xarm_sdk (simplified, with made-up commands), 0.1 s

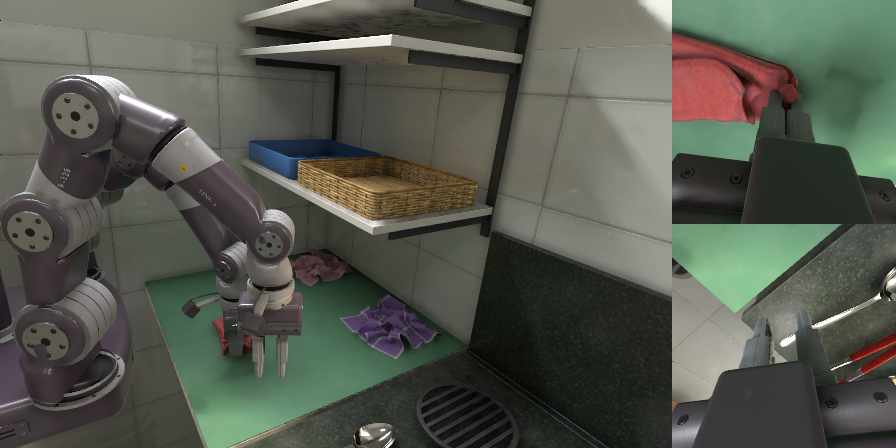R 322 -340 982, 0 -1 -100, 88 -48 0, 24. L 343 -108 858, 4 14 -99, -28 -95 -14, 6. Base. Camera 100 -836 1415, 53 79 -33, 84 -54 6
right.set_servo_cartesian([321.9, -340.1, 981.9, 179.9, 0.5, 61.3])
right.set_gripper_position(217)
left.set_servo_cartesian([343.1, -108.2, 857.5, -172.0, 0.2, -16.3])
left.set_gripper_position(55)
base.move(0.0, 0.0, 0.0)

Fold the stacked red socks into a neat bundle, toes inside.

right.set_servo_cartesian([322.2, -339.9, 982.0, 179.9, 0.5, 61.3])
left.set_servo_cartesian([344.3, -107.3, 865.5, -171.8, 0.2, -16.3])
left.set_gripper_position(47)
base.move(0.1, 0.0, 0.0)
